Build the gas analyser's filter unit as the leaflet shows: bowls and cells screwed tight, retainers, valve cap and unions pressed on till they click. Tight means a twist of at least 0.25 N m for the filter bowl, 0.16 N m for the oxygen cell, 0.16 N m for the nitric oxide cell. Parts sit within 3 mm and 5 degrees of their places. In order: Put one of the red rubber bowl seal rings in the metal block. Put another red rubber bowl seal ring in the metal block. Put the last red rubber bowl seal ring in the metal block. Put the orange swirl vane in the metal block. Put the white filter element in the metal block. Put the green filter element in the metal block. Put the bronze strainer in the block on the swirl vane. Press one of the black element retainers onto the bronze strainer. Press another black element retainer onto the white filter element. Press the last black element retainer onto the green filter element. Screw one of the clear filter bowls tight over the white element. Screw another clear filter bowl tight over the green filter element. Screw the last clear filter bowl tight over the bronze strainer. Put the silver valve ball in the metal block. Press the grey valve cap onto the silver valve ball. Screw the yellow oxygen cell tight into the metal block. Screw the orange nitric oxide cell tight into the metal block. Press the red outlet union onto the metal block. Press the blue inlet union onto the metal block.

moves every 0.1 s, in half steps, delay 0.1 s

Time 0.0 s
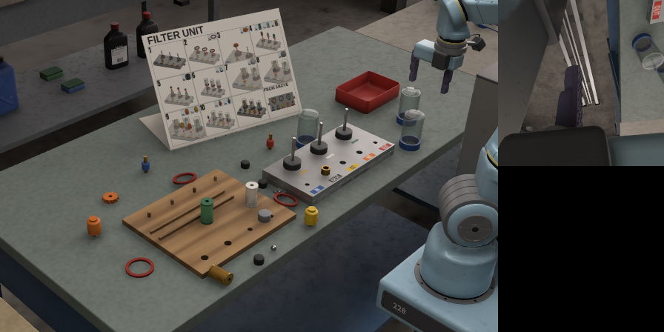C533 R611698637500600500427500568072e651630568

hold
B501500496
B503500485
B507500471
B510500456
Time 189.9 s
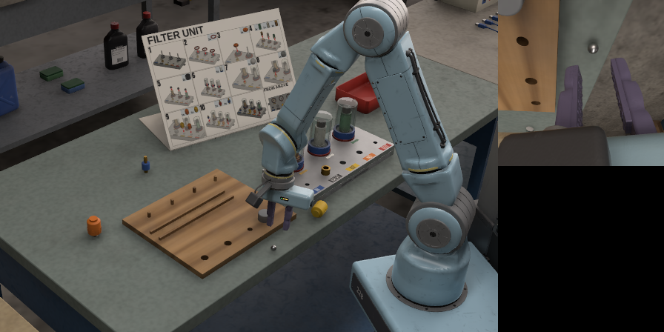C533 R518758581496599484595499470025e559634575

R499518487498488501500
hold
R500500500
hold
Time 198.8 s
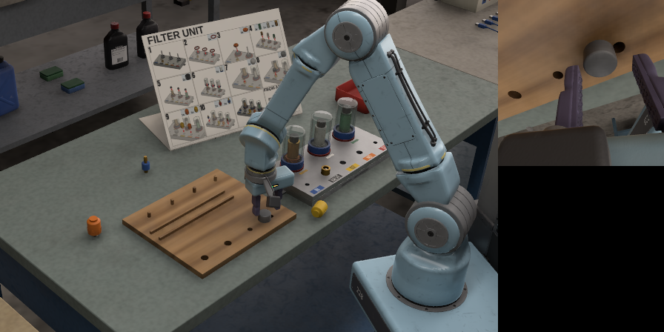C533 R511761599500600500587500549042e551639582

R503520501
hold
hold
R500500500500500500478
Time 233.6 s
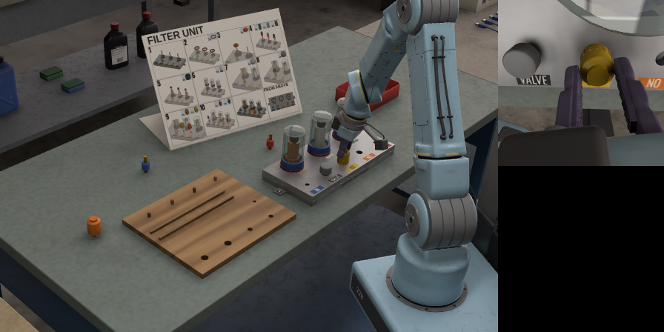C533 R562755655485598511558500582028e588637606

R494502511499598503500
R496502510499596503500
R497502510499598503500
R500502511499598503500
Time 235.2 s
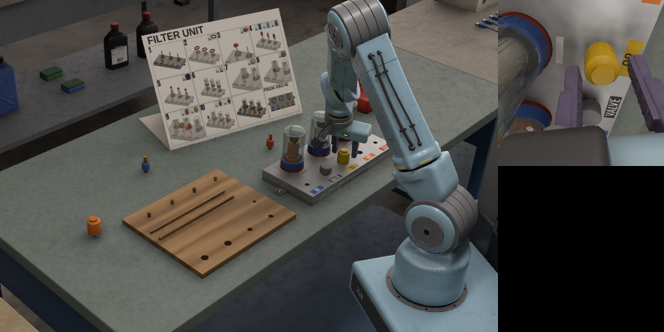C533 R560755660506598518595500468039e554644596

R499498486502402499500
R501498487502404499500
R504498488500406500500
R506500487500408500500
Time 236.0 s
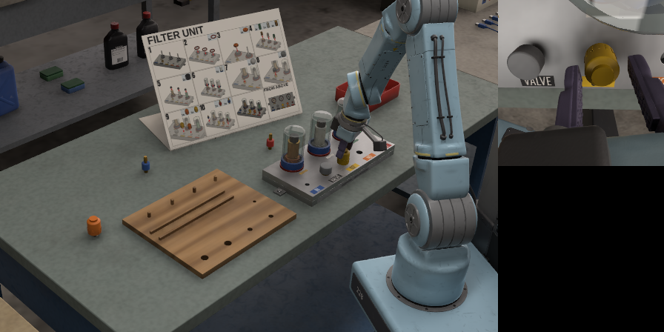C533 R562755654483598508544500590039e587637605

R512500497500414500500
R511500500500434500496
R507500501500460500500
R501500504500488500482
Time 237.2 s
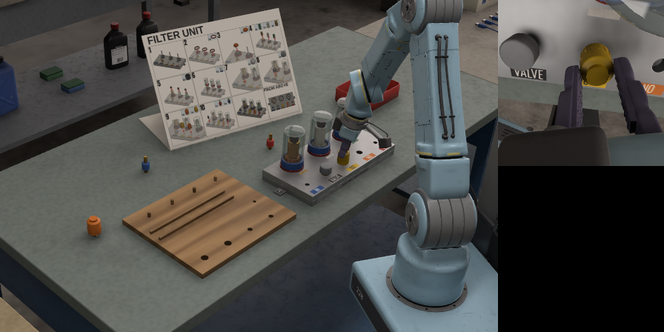C533 R562755655484598509548500588027e590638607

R493502509499600503500
R494502511499600503500
R496502510499596503500
R497502510499596503500
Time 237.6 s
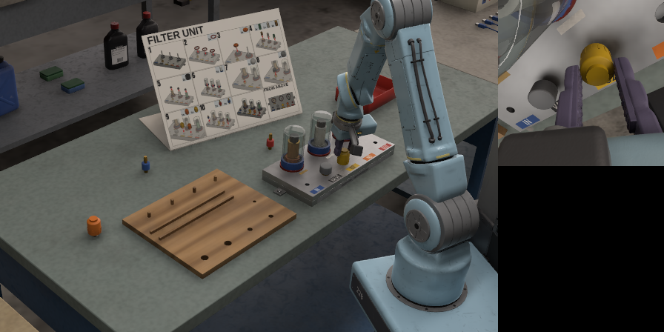C533 R561755657495598518595499531027e574638601

R500502511499598503500
R502502510499600503500
R503502507499590503500
R502502506501574502500
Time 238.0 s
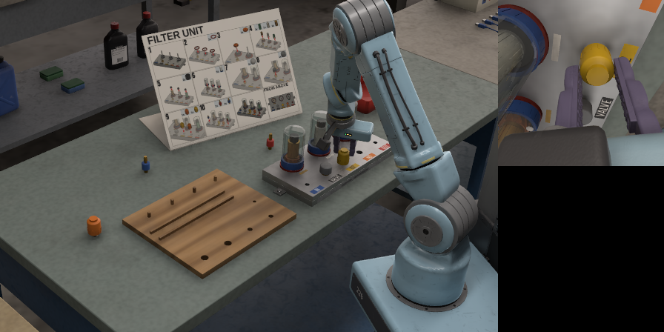C533 R561755660509598517592499461027e557642596

R501502504501546502500
R500502500501518502500
hold
hold
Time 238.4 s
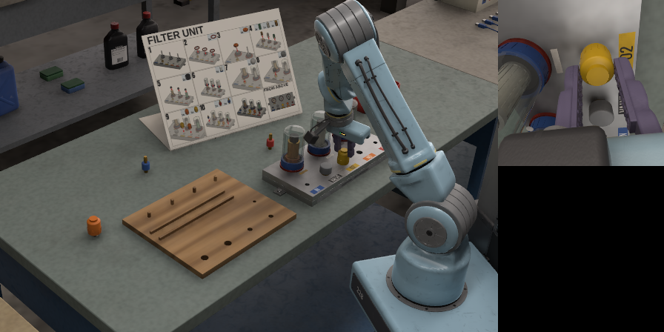C533 R562755660513598515577499437027e548647595

R497500499501500502515
R496498500501500502511
R496498501501498502500
R497500503501492502500
R496500500501472502500
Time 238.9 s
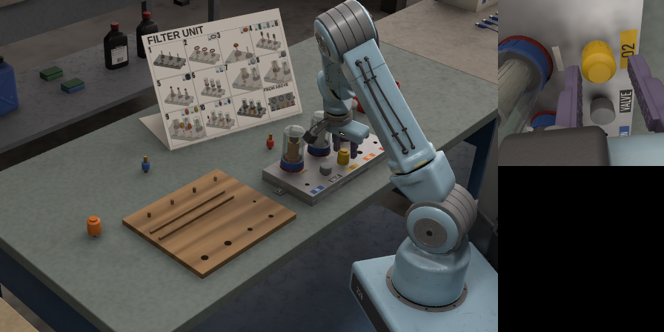C533 R561754660513598515578500437039e548646595

R493500494500448500500
R494500490500424500500
R493500488500406500500
R499498486500400500500
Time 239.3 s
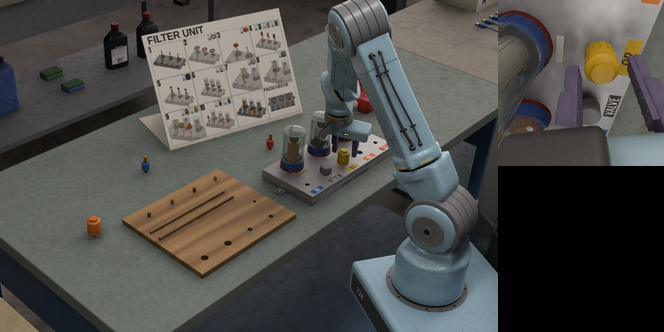C533 R560755660506598518595500469039e557642597

R500498485502404499500
R503498486502406499500
R504498488500406500500
R506500489500406500500
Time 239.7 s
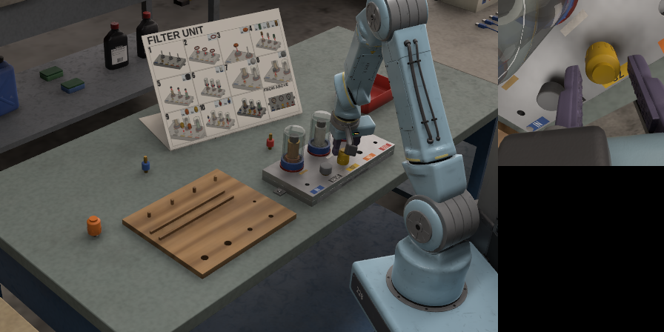C533 R560755656493598518591500540039e574637601

R509500490500406500500
R512500491499404498500
R515500494499400498500
R514500497500408500500
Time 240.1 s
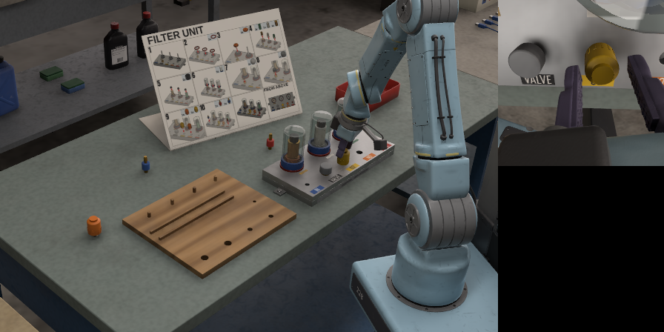C533 R562754654483598508542500591039e589637606

R512500497500422500496
R507500501500450500500
R503500503500478500484
R501500504
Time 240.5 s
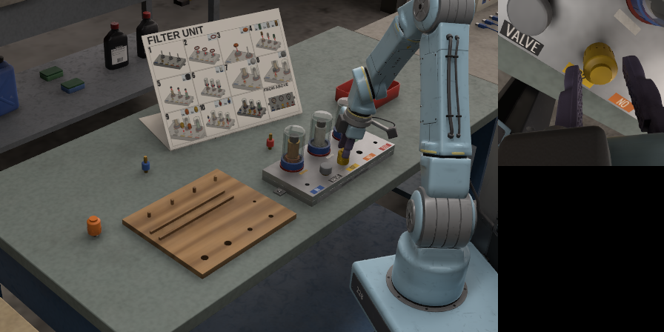C533 R564754654481598498487500599035e597639610

R499500503
R496500501500518500500
R494500502500544500500
R491500504501570502500
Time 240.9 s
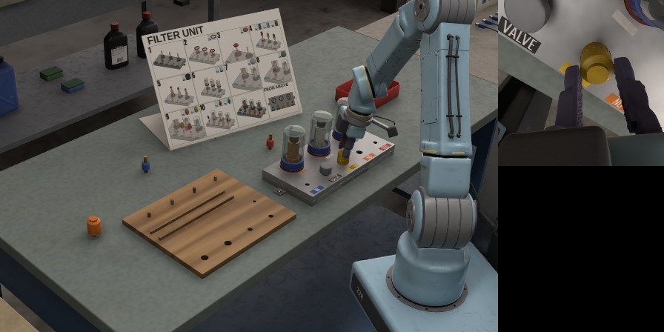C533 R564754654481598498490500599028e597639610

R489500504501590502490
R490500506501598502500
R490500508501600502500
R491500510499602503500
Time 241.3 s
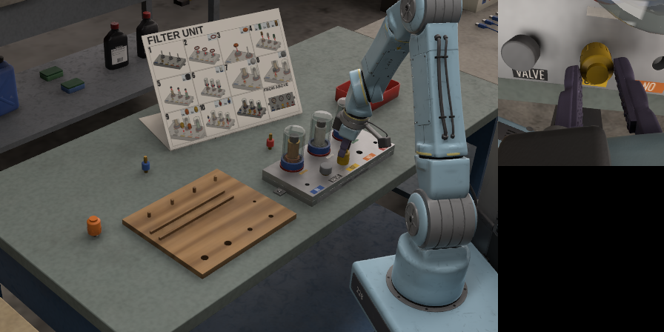C533 R562754655484598510549500587027e588637605

R493500509499598503500
R496502510499596503500
R497502510499596503500
R500502511499598503500
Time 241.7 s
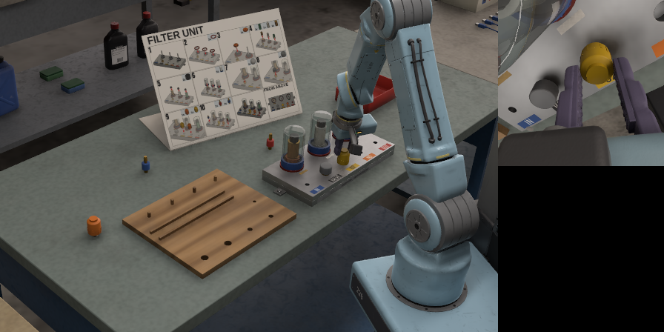C533 R561754657495598519595499530027e572638600

R502502510499600503500
R504502509499594503500
R505502507499580503500
R504502505501558502500
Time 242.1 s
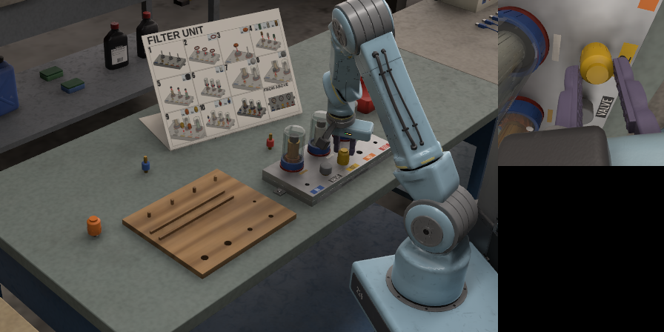C533 R561754660509598517591499459027e554643596

R501502502501528502500
hold
hold
R498500501501500502514
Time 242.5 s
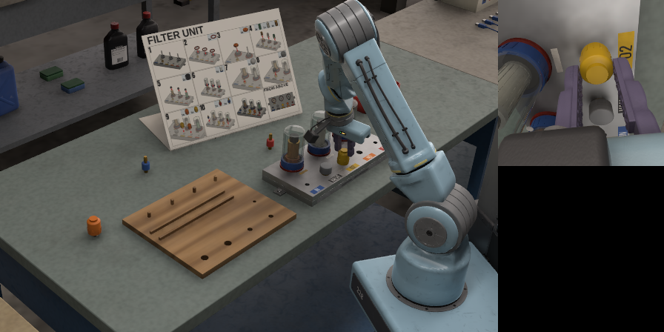C533 R562754660513598514577499436027e548646595

R496498501501500502512
R496498501501496502500
R496500501501490502500
R495500498500470500500
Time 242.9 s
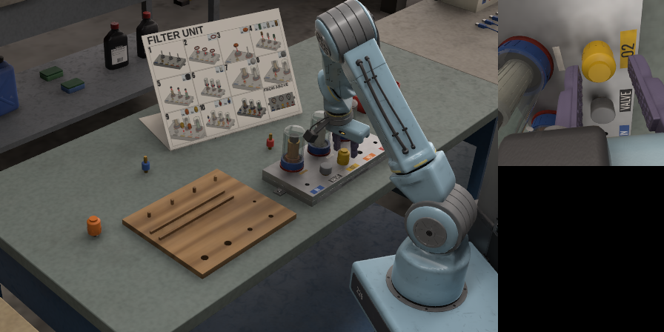C533 R561754661512598515578500437039e549646595

R493500492500444500500
R494498490500418500500
R495498487500402500500
R497498486500398500500
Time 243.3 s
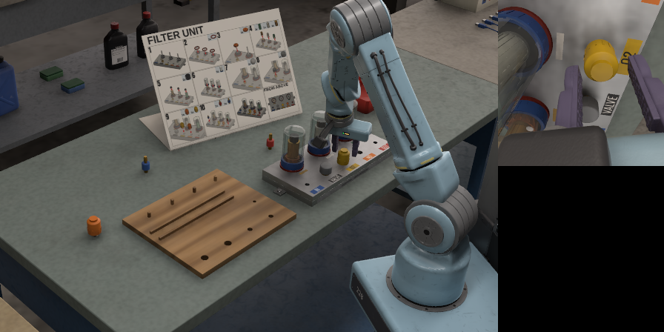C533 R560754659506598518596500472039e557642596

R500498485502402499500
R503500486502404499500
R506500487500406500500
R509500490500404500500
